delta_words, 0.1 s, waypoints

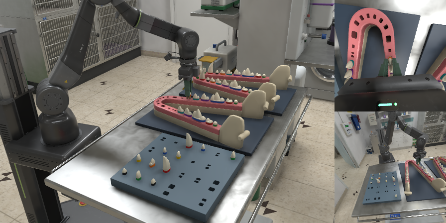R 63 541 1236, 0 100 0, 34 0 94, 12. Base. Camera 1494, -2 45 89, 100 5 0

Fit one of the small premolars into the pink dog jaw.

R down 16 close 12 B500499500
